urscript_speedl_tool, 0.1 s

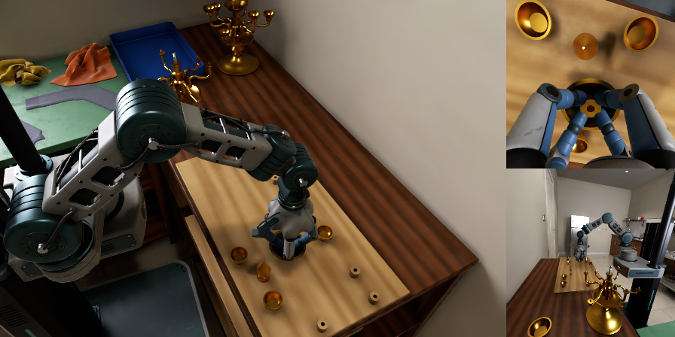R 77 788 510, 0 100 0, 7 0 100, 21, tips 0 -20 156, 20 0 157, 0 19 157, -19 0 156. Base. Camera 853, -1 72 69, 100 1 0

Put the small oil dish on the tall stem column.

speedl(in_tool([0.110, 0.180, -0.088, 0.00, -0.01, -0.51]), a=5)
rq_move(247)
set_thumb([0.000, 0.011, -0.001])
set_index([-0.020, 0.000, -0.010])
set_middle([0.000, -0.021, -0.010])
set_ring([0.020, 0.000, -0.011])
set_base([0.000, 0.000, 0.00])
